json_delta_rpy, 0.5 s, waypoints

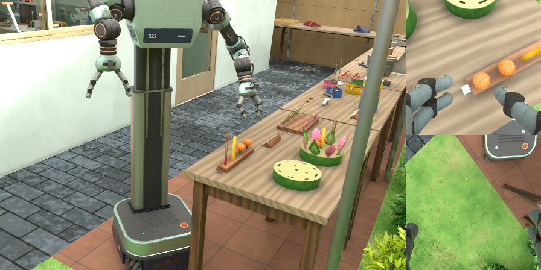R 401 -325 323, 0 0 -100, 0 100 0, 126, tips 0 -75 146, 12 74 147, -12 74 147. L 373 323 176, 49 1 -87, 8 -100 4, 48, tips 0 33 146, 12 -32 147, -12 -32 147. Base. Camera 1879 -623 763, -84 40 -37, 40 91 6

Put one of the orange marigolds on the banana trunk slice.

{"right": {"position": {"x": -0.5, "y": -1.2, "z": -0.2}, "rotation": {"roll": 0.1, "pitch": -0.1, "yaw": 0.0}}, "left": {"position": {"x": 12.4, "y": -25.9, "z": -83.9}, "rotation": {"roll": 3.0, "pitch": -10.7, "yaw": 0.3}, "thumb": {"thumb_x": 0.0, "thumb_y": -0.5, "thumb_z": 0.2}, "index": {"index_x": 0.0, "index_y": -0.1, "index_z": 0.1}, "middle": {"middle_x": 0.0, "middle_y": -0.1, "middle_z": 0.1}}}
